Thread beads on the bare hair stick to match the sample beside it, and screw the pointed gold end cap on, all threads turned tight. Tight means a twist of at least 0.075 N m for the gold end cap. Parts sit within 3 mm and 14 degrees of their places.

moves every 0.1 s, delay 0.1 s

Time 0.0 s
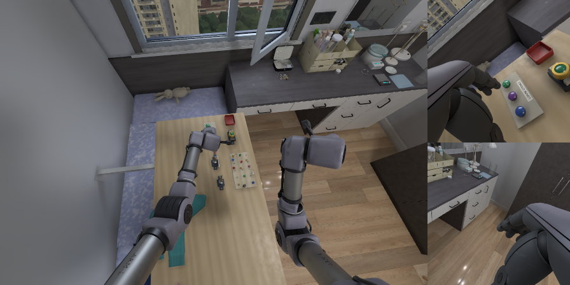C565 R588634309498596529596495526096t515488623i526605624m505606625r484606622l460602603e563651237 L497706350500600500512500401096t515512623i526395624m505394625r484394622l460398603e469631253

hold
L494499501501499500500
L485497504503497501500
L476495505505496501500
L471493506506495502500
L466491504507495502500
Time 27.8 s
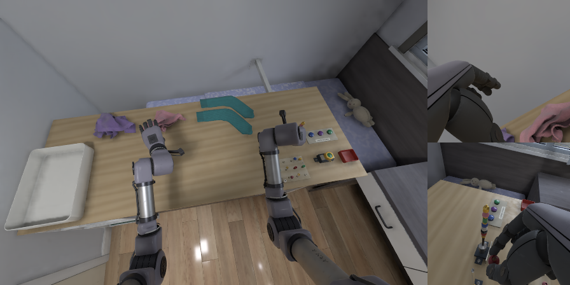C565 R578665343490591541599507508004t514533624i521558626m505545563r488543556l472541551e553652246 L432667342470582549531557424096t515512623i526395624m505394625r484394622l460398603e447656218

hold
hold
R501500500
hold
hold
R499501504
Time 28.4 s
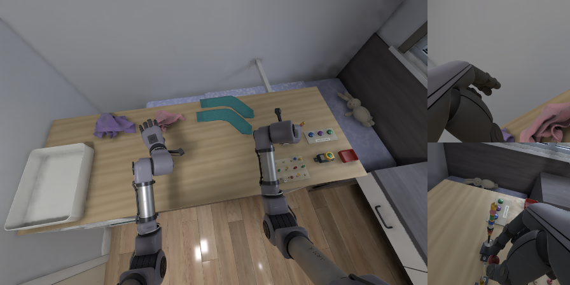C565 R577666344490591541599507508004t514533624i521558626m505545563r488543556l472541551e552651247 L432667342470582549531557424096t515512623i526395624m505394625r484394622l460398603e447656218

R498501507
R498501508
R499501506
R499504503
R500506501
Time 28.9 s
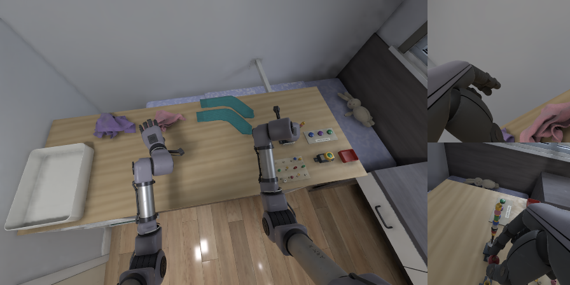C565 R576667347490591541599507508004t514533624i521558626m505545563r488543556l472541551e551650249 L432667342470582549531557424096t515512623i526395624m505394625r484394622l460398603e447656218

R500508500
R501510500
R500517500
R500523500
R500528500
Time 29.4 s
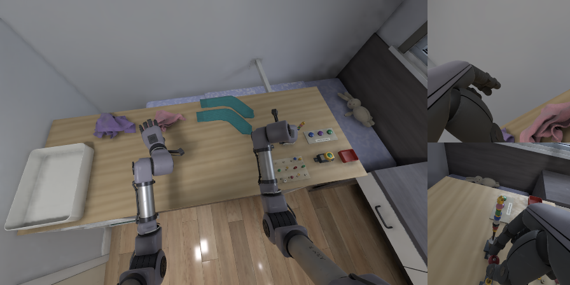C565 R576674348490591541599507508004t514533624i521558626m505545563r488543556l472541551e551651247 L432667342470582549531557424096t515512623i526395624m505394625r484394622l460398603e447656218

R500530500
R500531500
R500531500
R500525500
R500519500t504511497
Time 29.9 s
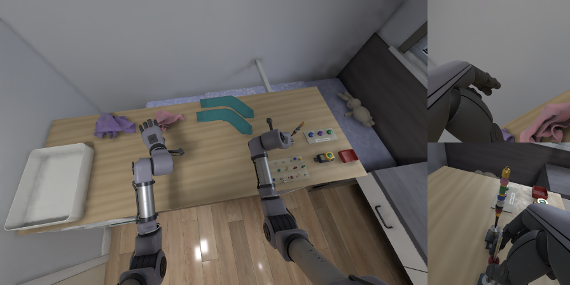C565 R576689348490591541599507508004t514533624i521558626m505545563r488543556l472541551e552652244 L432667342470582549531557424096t515512623i526395624m505394625r484394622l460398603e447656218

R500510500
hold
R500500500
hold
Rt502511497
Rt502506499i500497499
Rt501491502i501515503m500499503r500499501
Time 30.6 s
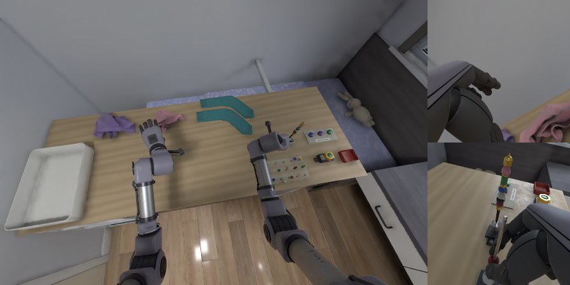C565 R576692348490591541599507508004t515532624i521558626m505545563r488543556l472541551e552652244 L432667342470582549531557424096t515512623i526395624m505394625r484394622l460398603e447656218

Rt500473502i503533502m500498507r500498504l500499503
Rt498459499i503536501m500500507r500499506l500499504
Rt499466497i503528497m500500506r500500507l501497506
Rt500480496i502517496m500500505r500499506l501498506
hold
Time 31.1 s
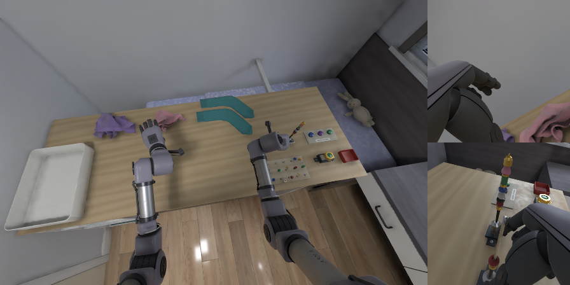C565 R576692348490591541599507508064t515492624i525598627m505544571r488542563l473538556e552652244 L432667342470582549531557424096t515512623i526395624m505394625r484394622l460398603e447656218

Rr500499502
hold
Ri500501500
hold
R501500498t500508501i499493501
R503500491t500511501i499489501
R504501483t500513501i499488501
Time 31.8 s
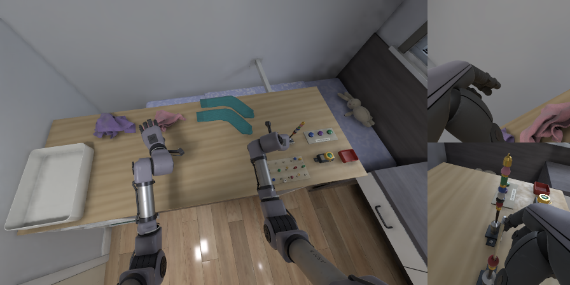C565 R577692346490591541599507508061t515495624i525598626m505544574r489540566l473538559e553653242 L432667342470582549531557424096t515512623i526395624m505394625r484394622l460398603e447656218

R504504474498499500500t500511497i499489497
R503508466495498500500t500511492i499489492
R500514460491497499500t500511488i499490488
R496520457488497499500t500510487i500491487
R493523455486496499500t500510492i500491492
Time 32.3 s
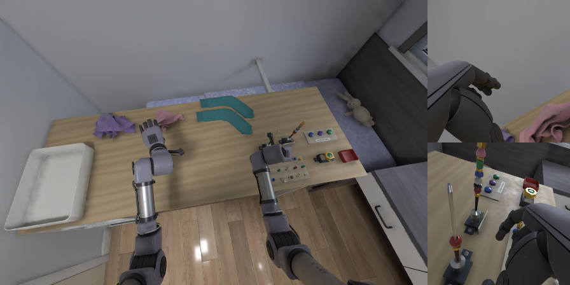C565 R577697328490595530599507511033t516514612i524579613m505544574r489540566l473538559e553656229 L432667342470582549531557424096t515512623i526395624m505394625r484394622l460398603e447656218

R492523457486496499500t500510496i499491496
R493523462488496499500t500505500i500499500
R494523471490497499500t500508498i499492497m500500499r500500499l500500499
R495523482493498499500t500500499i500498500m500500501r500499500l500500501
R496519493496499499500t500501500i500496501l500500501
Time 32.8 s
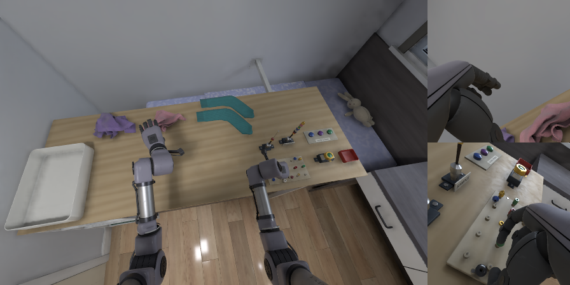C565 R574710310491599511598508515017t516525608i523569608m505544574r489540565l473538559e550657219 L432667342470582549531557424096t515512623i526395624m505394625r484394622l460398603e447656218

R498510499t500500501i500499501m500500501r500500501
R500503500499500500500t500505499i499493498m500500499r500501499l500500499
Rt500498500i500499500m500500499r500501500
Rt500499500i500501501
R500501502t500499501i500503501
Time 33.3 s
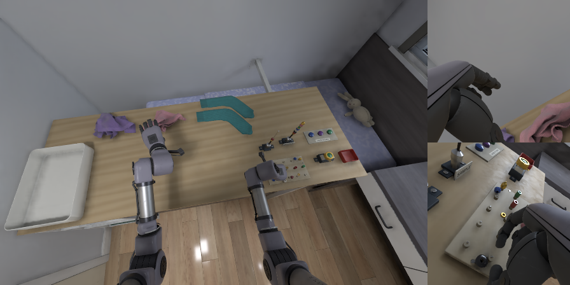C565 R573713309491599509598508516016t516524608i523566610m505544574r489541566l473538559e550657219 L432667342470582549531557424096t515512623i526395624m505394625r484394622l460398603e447656218

R498507505t500501500l500500501
R497514508
R496517507
R498515504
R499512501
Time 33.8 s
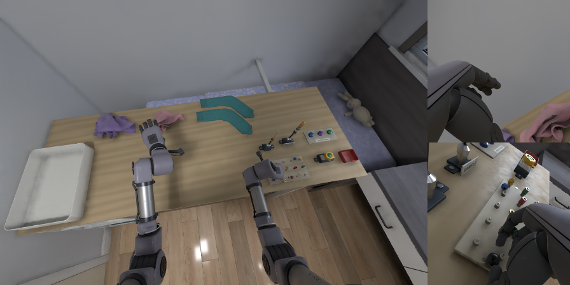C565 R572719312491599509598508516016t516525608i523568610m505544574r489541566l473538560e549657223 L432667342470582549531557424096t515512623i526395624m505394625r484394622l460398603e447656218

R500508500
R500504501
hold
hold
R498501499t500501500
R498501498t500504500i500497501
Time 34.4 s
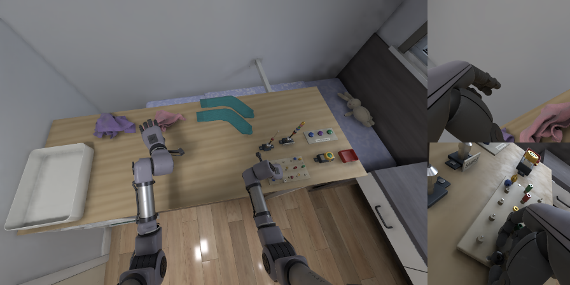C565 R572720312491599509599507516015t516525608i523567609m505544574r489541566l473538560e549657223 L432667342470582549531557424096t515512623i526395624m505394625r484394622l460398603e447656218

Rt500505500
Ri500496501
Ri500496501
Rt500502500i500496501
Ri500495500
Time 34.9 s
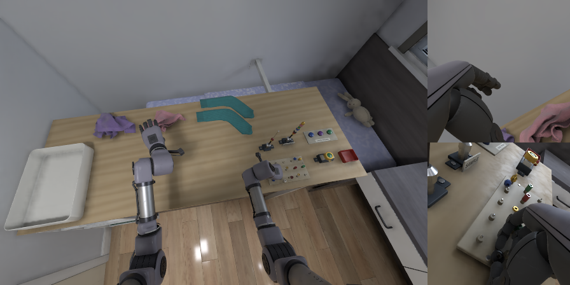C565 R580715308491599509598507516007t516530608i522561609m505544574r489541566l473538560e557651219 L439662338470582549531557424096t515512623i526395624m505394625r484394622l460398603e455650214

Rt500503500i500495500
R499501499t500500499i500499499l500500499
R499499499t501503498i500498498m500500498r500500498l500500498
R499495499t501506497i500495497m500500497r500500497l500500497
R500489499t501505498m500500497
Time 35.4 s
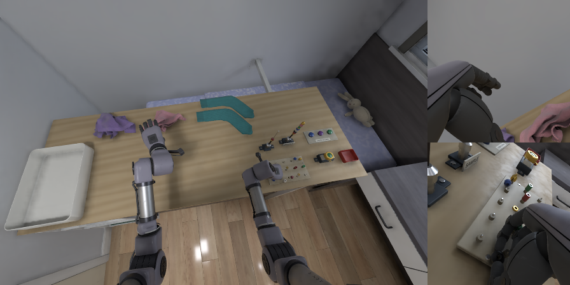C565 R572719312491599509598508516005t516531608i522559608m505544572r489541564l473538558e549657223 L432667342470582549531557424096t515512623i526395624m505394625r484394622l460398603e447656218

R500484500t501506498i500495498m500500497r500500497l500500498
R500477503500501501500t501507498m500500497r500500497l500500498
R501469506499501502500i500495499m500500497l500500498
R503460513498501503500m500500497r500500497l500500498
R504456519498502505500
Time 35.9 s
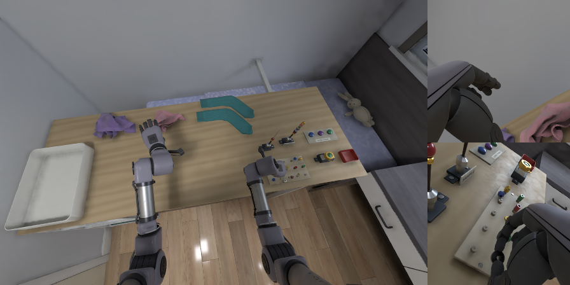C565 R572706314488599508598510514004t515532609i522558609m505544567r489541560l473538555e550656225 L432667342470582549531557424096t515512623i526395624m505394625r484394622l460398603e447656218

R504453523498503506500t501507497m500500497r500501497l500501498
R504453524498503506500
R504453525498503506500
R504454525497502506500m500501498r500501499l500501498
R505456528497502506500
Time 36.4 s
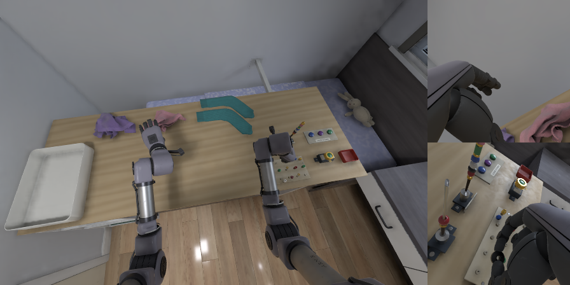C565 R574681326478597505597521509004t515532609i522558609m505544564r488542557l473539552e554653243 L432667342470582549531557424096t515512623i526395624m505394625r484394622l460398603e447656218

R505461531498502505500
R505472533499502503500
R505484534499501502500
R504496528
R504501521
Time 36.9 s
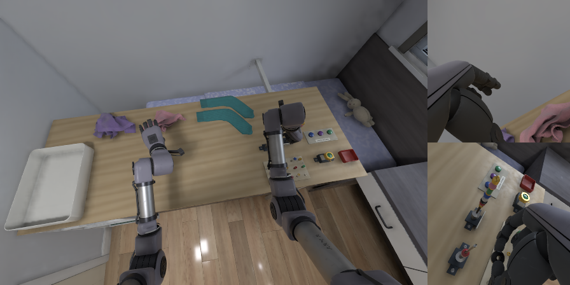C565 R576669343473596503596527506005t515532609i522558609m505545563r488542556l472539551e558643262 L432667342470582549531557424096t515512623i526395624m505394625r484394622l460398603e447656218

R502503510
hold
hold
hold
R498501504
R497501507
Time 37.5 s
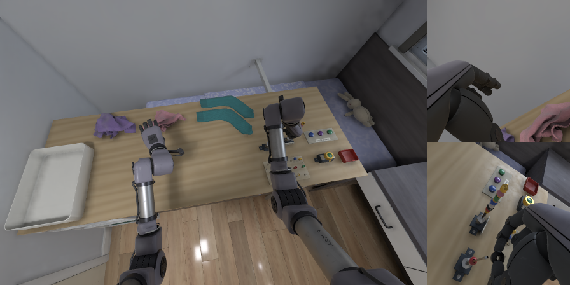C565 R577670345473596504596527506005t515532609i522558609m505545563r488542556l472539551e558642265 L432667342470582549531557424096t515512623i526395624m505394625r484394622l460398603e447656218

R497501507
R498501505
R499504502
R500506501
R501508500
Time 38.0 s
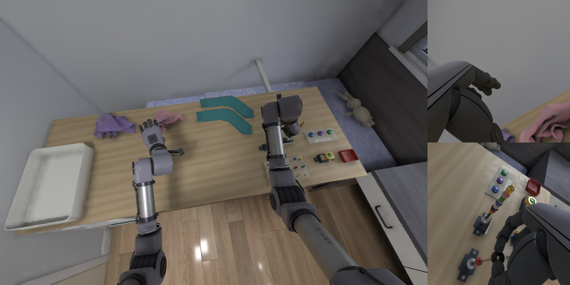C565 R576671348473596504596527506005t515532609i522558609m505545563r488542556l472539551e557640266 L432667342470582549531557424096t515512623i526395624m505394625r484394622l460398603e447656218

R501509499502501501500
R500509499508503503500
R500510498513504504500
R500509498516505505500
R500510499516505505500
